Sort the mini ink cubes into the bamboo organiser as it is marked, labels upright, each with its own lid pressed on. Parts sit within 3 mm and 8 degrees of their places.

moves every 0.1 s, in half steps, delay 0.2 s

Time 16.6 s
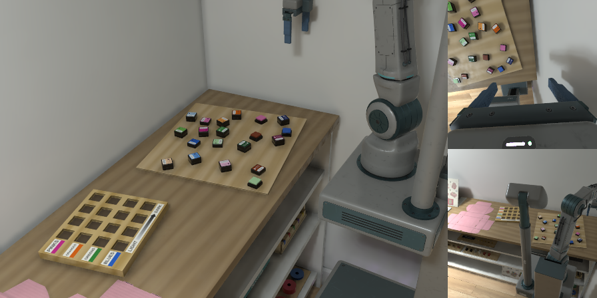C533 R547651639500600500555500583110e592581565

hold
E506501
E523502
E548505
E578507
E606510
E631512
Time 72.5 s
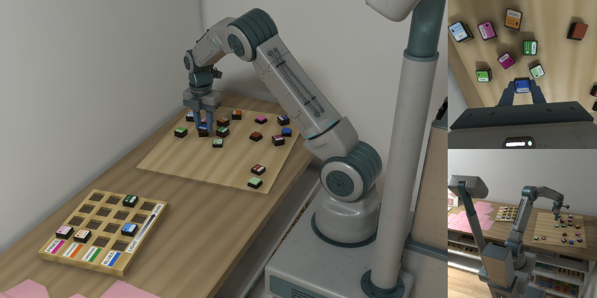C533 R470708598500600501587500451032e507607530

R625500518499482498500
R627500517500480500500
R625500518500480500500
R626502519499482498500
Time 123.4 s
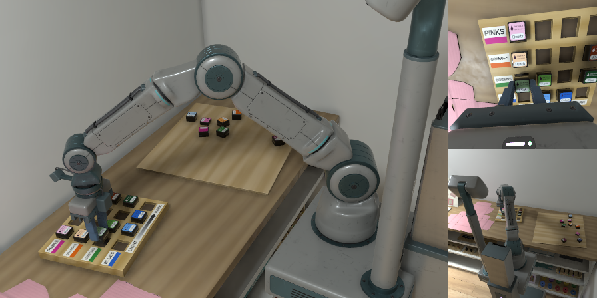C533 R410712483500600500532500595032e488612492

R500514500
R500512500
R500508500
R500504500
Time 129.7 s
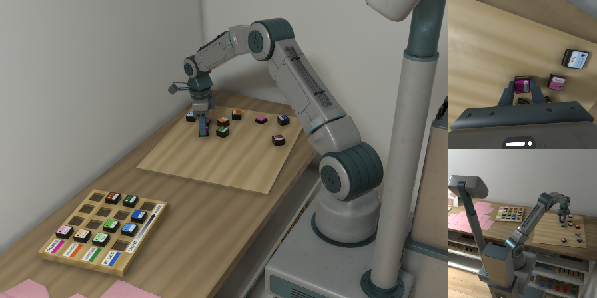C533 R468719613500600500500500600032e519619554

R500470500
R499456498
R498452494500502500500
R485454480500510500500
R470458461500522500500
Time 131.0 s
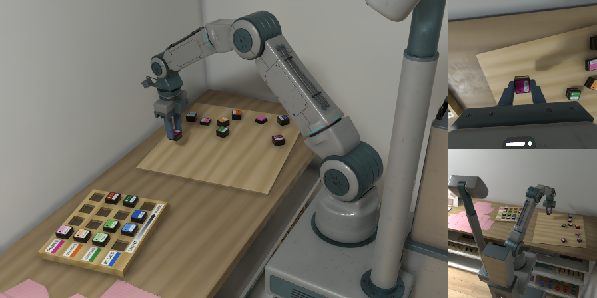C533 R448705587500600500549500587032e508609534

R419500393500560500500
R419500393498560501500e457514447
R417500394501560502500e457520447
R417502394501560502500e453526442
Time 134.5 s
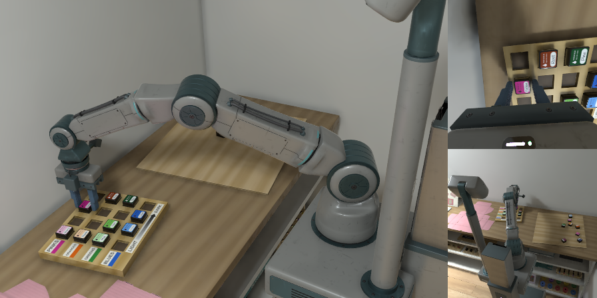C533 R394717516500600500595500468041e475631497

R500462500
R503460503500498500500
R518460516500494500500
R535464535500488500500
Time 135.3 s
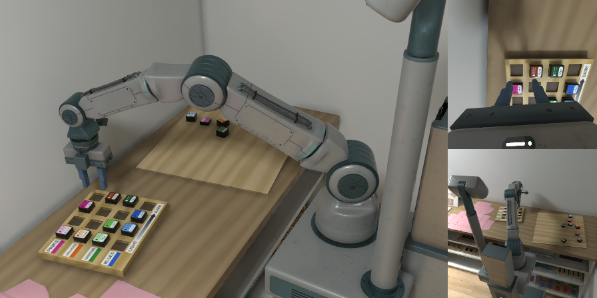C533 R402705525500600500598500479041e481621500

R591500594500464500500
R588500593499464498500
R589500594499464498500
R591500594500464500500
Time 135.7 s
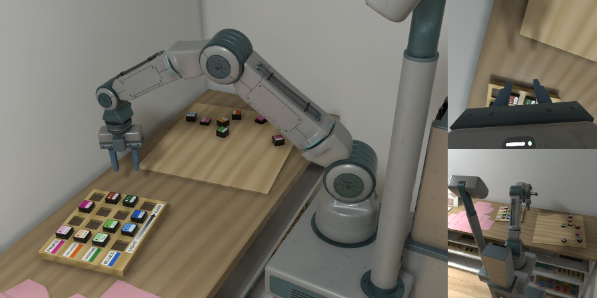C533 R421705544499600500600501505046e492611509

R591500594502462499500
R590498592502462499500
R588500593499464498500
R591500594499464498500
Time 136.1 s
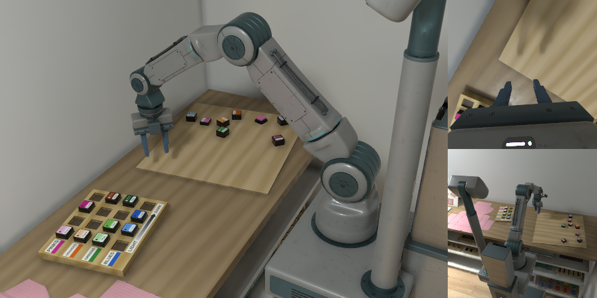C533 R439705564500600500595500531046e502605519

R591500594500464500500
R590500592500464500500
R591506594502464499500
R588514593502464499500
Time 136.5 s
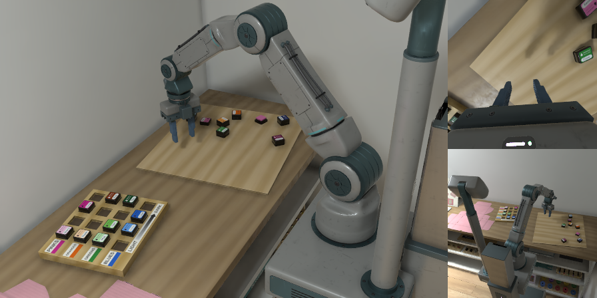C533 R458705583500600500584500555046e512603529

R587520591500464500500
R582526584500466500500
R566530567500474500500
R544526546502482499500
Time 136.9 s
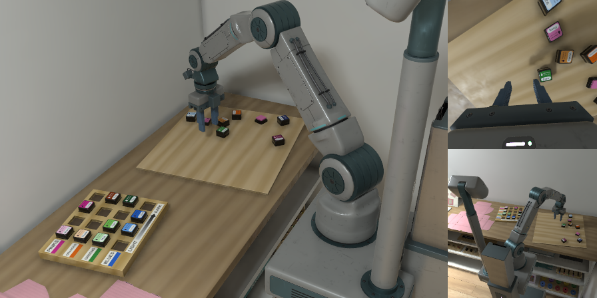C533 R476708602500600500567500574046e521605539

R524518525502490499500
R508508509
R503504501
hold
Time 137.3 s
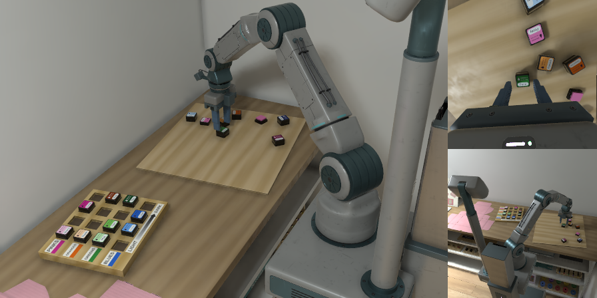C533 R484713610500600500558500582046e525608547

R500500500
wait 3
R500508500
R498518501
R498524501
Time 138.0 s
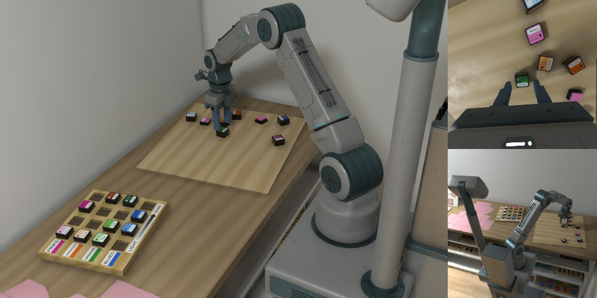C533 R484713611500600500558500582046e525609547

R499520503
R501516502
R500512500
hold
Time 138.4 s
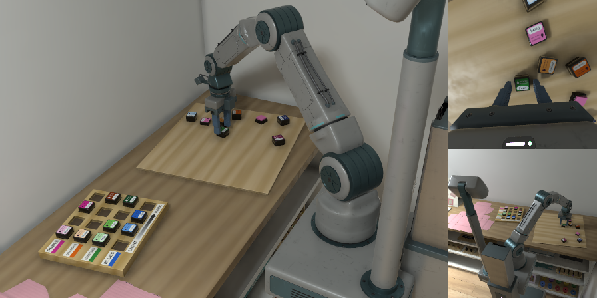C533 R484717611500600500558500582046e524610548

hold
R500500500500500500474
hold
hold
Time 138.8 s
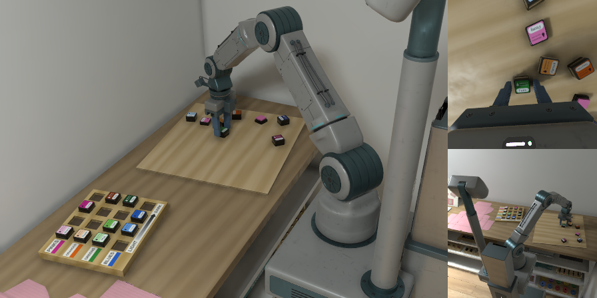C533 R484719611500600500558500582046e524611549

hold
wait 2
R500486500
R500470500
R500456500
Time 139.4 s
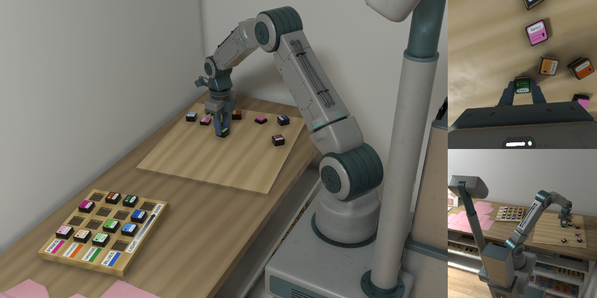C533 R484719611500600500558500582032e524611549

R498454494
R487454480499498498500
R473460457499496498500
R454474428500494500500
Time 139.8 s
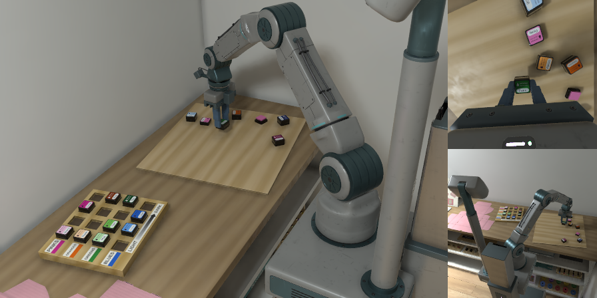C533 R484710610500600500558500582032e525608546

R440488406498492501500
R430496393498490501500
R427500388500490500500
R427500386500490500500
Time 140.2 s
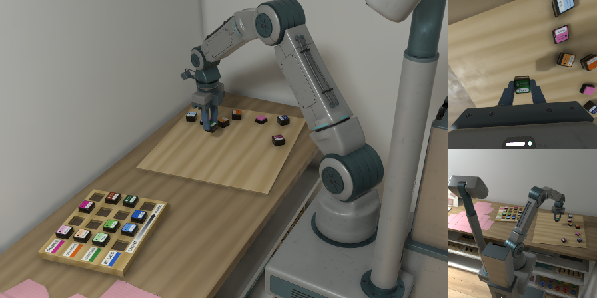C533 R474705595500600500554500584032e523602538

R427500386500490500500
R427500388500492500500
R427500388498492501500
R427500388498490501500
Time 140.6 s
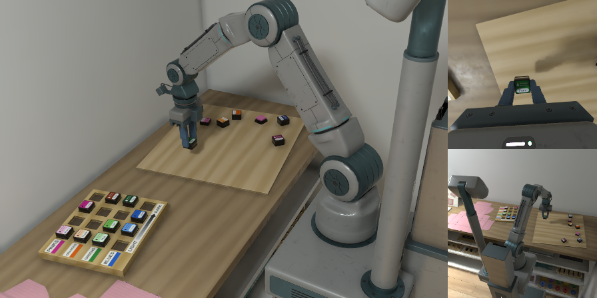C533 R458705571500600500548500588032e518599527

R427500388498490501500
R427500386500490500500
R427500386500492500500e463510466
R427504388500492500500
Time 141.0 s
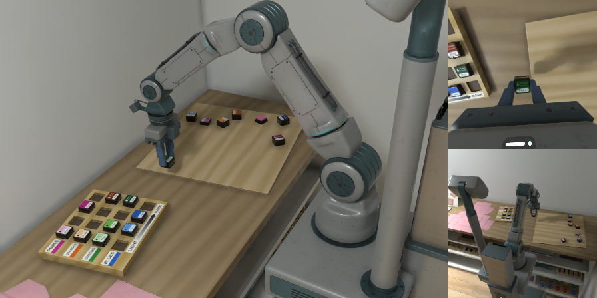C533 R444705548500600500542500591032e512598519

R428508389498490501500
R428512389500490500500
R433516396500492500500
R446518416501494502500
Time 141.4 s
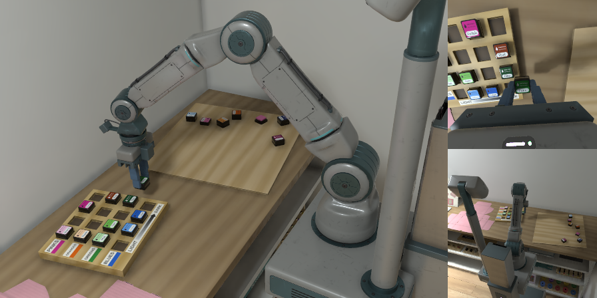C533 R429706524500600500536500593032e503601511

R465514443499494503500
R481508471
R493506490
hold
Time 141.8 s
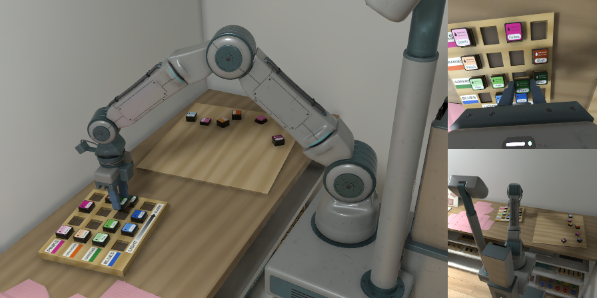C533 R419709509500600500532500595032e495606504

hold
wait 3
R500506500
R499516498
R499522498
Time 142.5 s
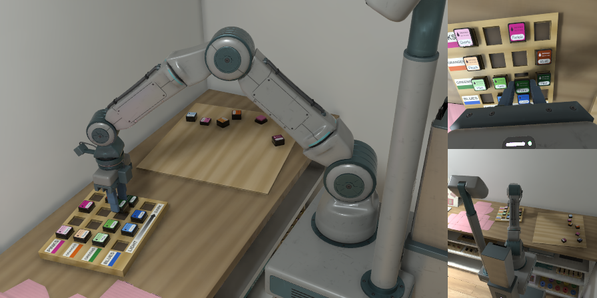C533 R418710508500600500532500595032e494607504

R500520500
R503516501
R502514499
R500512500
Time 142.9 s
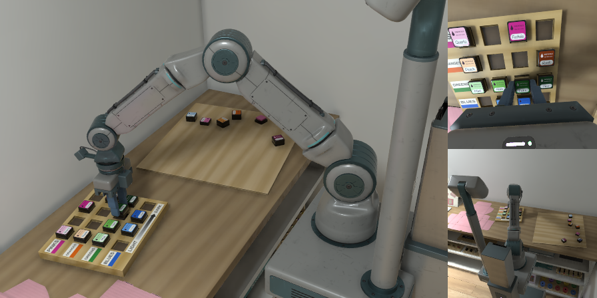C533 R418714508500600500532500595032e493608504

R500508500
R500504500
hold
R500500500
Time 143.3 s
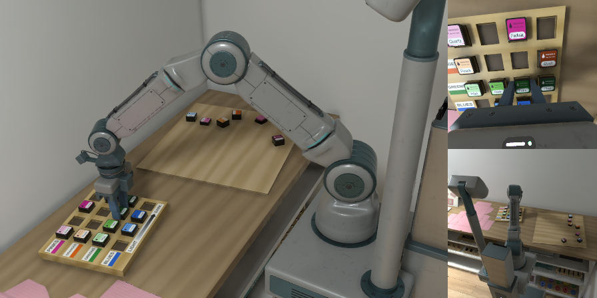C533 R418716508500600500532500595032e492609504

hold
R500500500502500499510
R500500500502500499509
hold
hold
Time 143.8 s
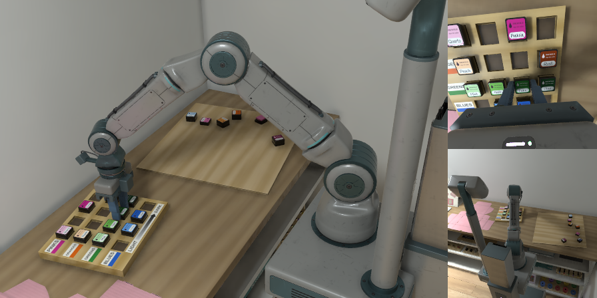C533 R418717508500600501531499595042e492609504

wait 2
R500488500
R501476502
R501464502
R502460506500502500500
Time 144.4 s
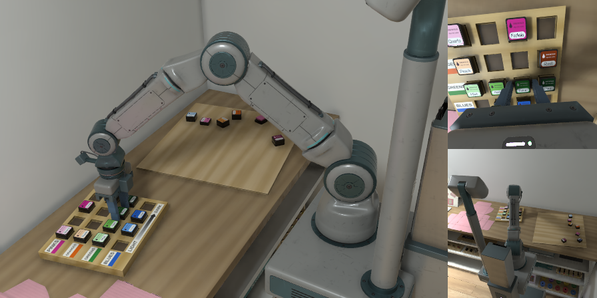C533 R418716508500600501532499595041e492609504

R510460522499508498500
R519464544500516500500
R531478576500526500500
R542488602498536501505
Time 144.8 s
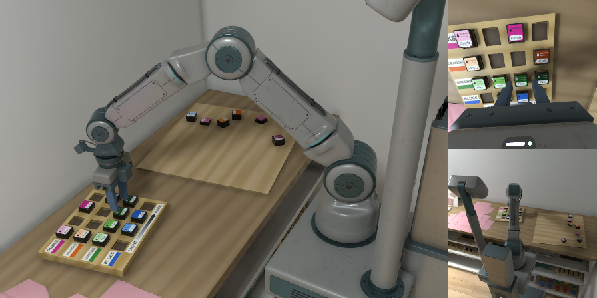C533 R419708510500600500534499594041e495606504

R549498618500542500500
R551498622500544500500
R552500621500546500500
R553500623500546500500
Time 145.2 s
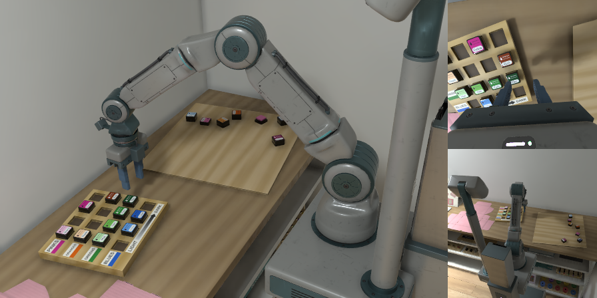C533 R427705529500600500555500584046e501603510

R553500623500544500500
R551500622500544500500
R551500622500544500500
R551500622500544500500
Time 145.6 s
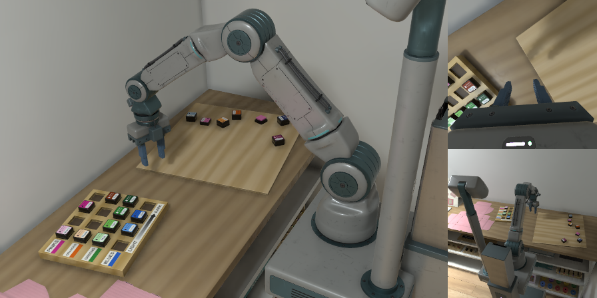C533 R436705551500600500576500565046e505602518

R552500621500544500500
R552500621502544499500
R551500624502544499500
R551502622500544500500
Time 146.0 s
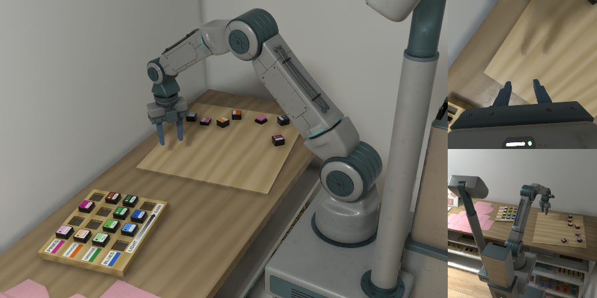C533 R448705579500600499594500534046e507606528

R552508621500544500500
R552512621500544500500
R549520618500544500500
R547528613502540499500
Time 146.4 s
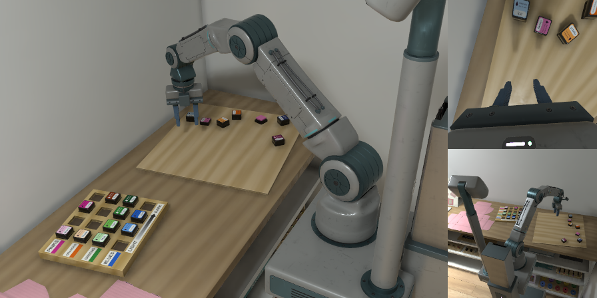C533 R458705605500600500600500502046e508614540

R538530588503532501500
R527526562503522501500
R514516531500512500500
R504510514500504500500
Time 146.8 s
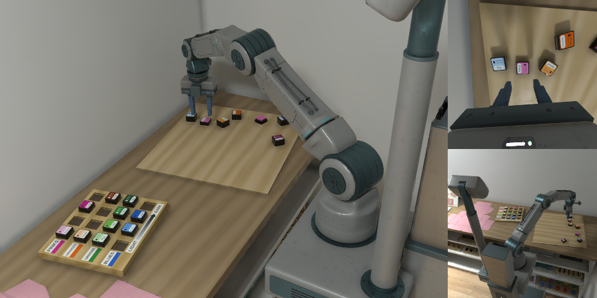C533 R468711627501600500597499474046e509628553

hold
hold
hold
hold
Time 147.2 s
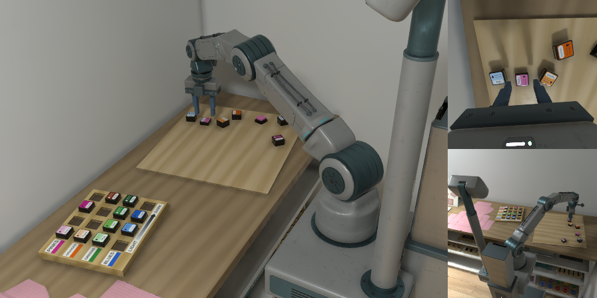C533 R470713632500600500595500469046e509632557

hold
R500512500
R500524500
R500530500
R500528500
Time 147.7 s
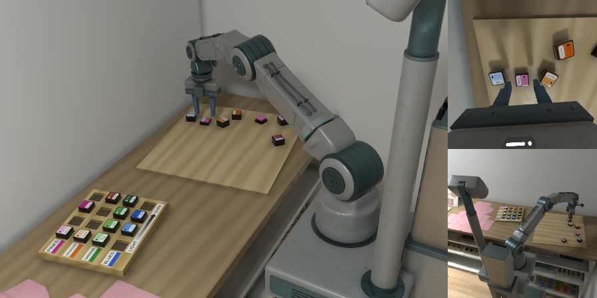C533 R470714632500600500595500469046e509632557

R500522500
R500516500
R500508500
hold
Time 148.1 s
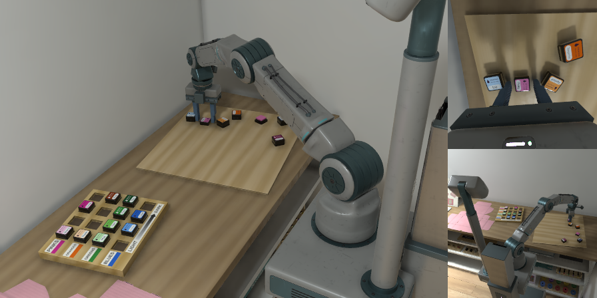C533 R469720632500600500595500469046e509634557

hold
R500500500500500500474
hold
hold
hold
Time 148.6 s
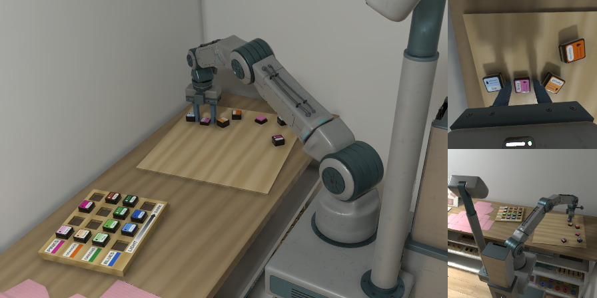C533 R469720632500600500595500469041e509635558

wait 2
R500486500
R500472500
R502458499
R506454499500496500500
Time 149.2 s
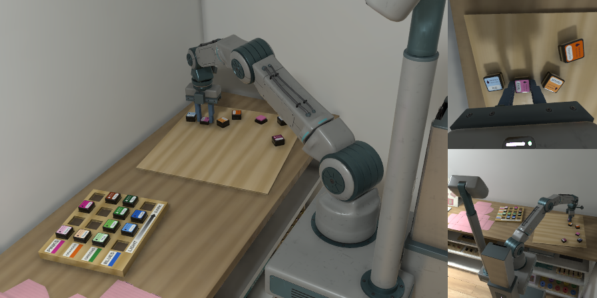C533 R469720632500600500595500469032e509635558

R522456499500486500500
R543462499500472500500
R575474498500452500500
R600488498500436500500
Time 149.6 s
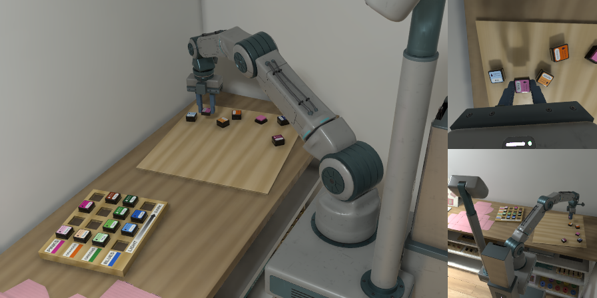C533 R472710632500600500597500476032e511630556

R617498497499426498500
R618502497499424498500
R616504496499424498500
R611506495500428500500
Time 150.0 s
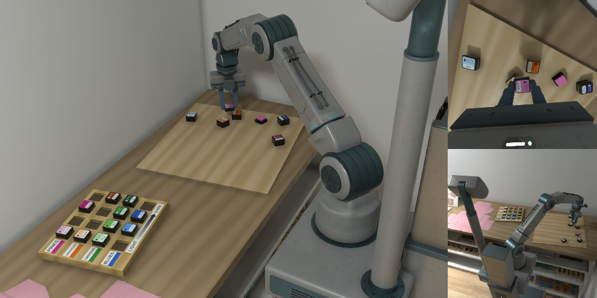C533 R493708631500600500598500522032e522618555

R588510497500442500500
R562510497499460498500
R530506500499478498500
R512502502
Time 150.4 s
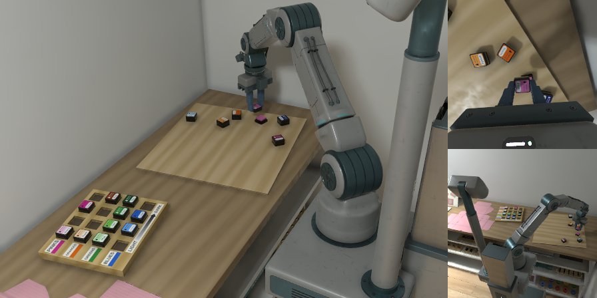C533 R514709630500600500578500563032e536611555

R503502501500498500500
hold
hold
hold
